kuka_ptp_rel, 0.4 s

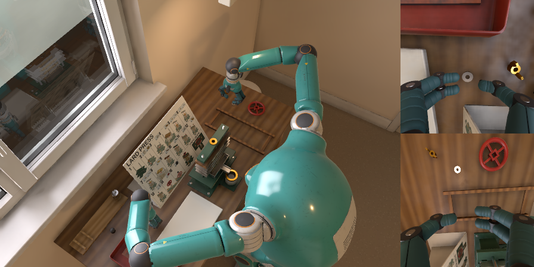R joints 96 92 -81 106 -82 76 35, 470 -377 151, -2 0 -100, -100 -1 2, 29, tips 0 -26 130, 12 20 131, -12 20 131. L joints 93 74 -93 102 -95 62 50, 481 295 21, -1 1 -100, 100 -1 -1, 30, tips 0 27 129, 12 -21 131, -12 -20 131. Torso joints 409. Base. Camera -7 602 1511, 31 -45 -84, -84 -55 -1

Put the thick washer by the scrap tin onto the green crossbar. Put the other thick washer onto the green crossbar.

R: PTP_REL {A1 -8.08, A2 -2.39, A3 -1.76, A4 -13.33, A5 0.44, A6 -7.84, A7 -13.58}
R: GRIP(21.4)
R: SET_thumb({thumb_x 0.0, thumb_y 3.9, thumb_z -1.5})
R: SET_index({index_x 0.0, index_y -2.3, index_z -1.2})
R: SET_middle({middle_x 0.0, middle_y -3.3, middle_z -1.2})
L: GRIP(21.5)
L: SET_thumb({thumb_x 0.0, thumb_y -3.9, thumb_z -1.2})
L: SET_index({index_x 0.0, index_y 3.1, index_z -1.2})
L: SET_middle({middle_x 0.0, middle_y 2.9, middle_z -1.2})
